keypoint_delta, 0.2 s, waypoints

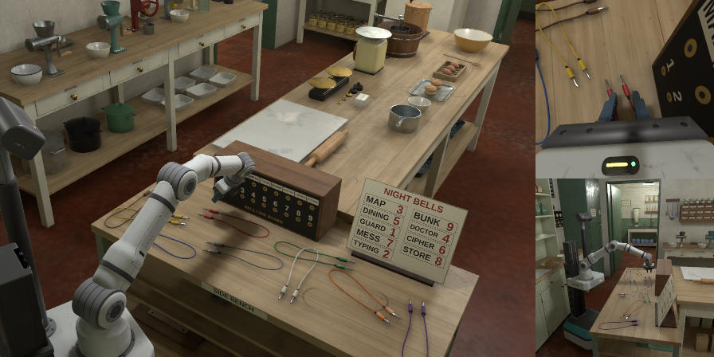R -121 1212 1743, -41 86 30, 60 1 80, 27. Base. Camera 1297, 3 54 84, 100 -6 0

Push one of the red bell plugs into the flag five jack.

R500519500
